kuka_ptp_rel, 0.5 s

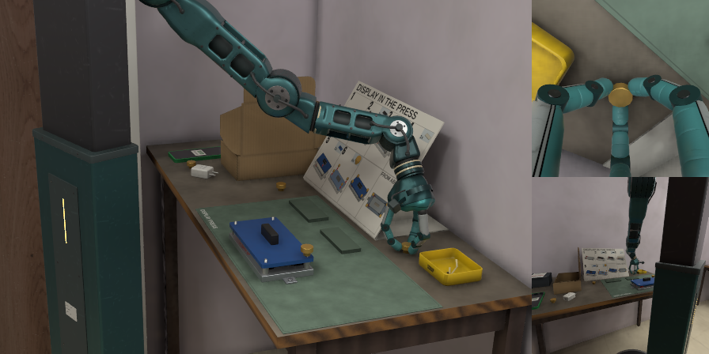R joints 49 42 38 -38 -61 -111, 391 -454 17, 0 0 -100, 27 96 0, 20, tips 0 -18 151, 16 9 151, -16 9 151. Torso joints 723. Base. Camera -915 -1381 731, 65 68 -34, 73 -68 2

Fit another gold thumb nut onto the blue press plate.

PTP_REL {A1 0.14, A2 -2.27, A3 9.57, A4 2.01, A5 -6.08, A6 -4.52}
GRIP(5.2)
SET_thumb({thumb_x 0.0, thumb_y -2.3, thumb_z 1.4})
SET_index({index_x 2.1, index_y 1.0, index_z 1.9})
SET_middle({middle_x -2.7, middle_y 1.5, middle_z 2.0})
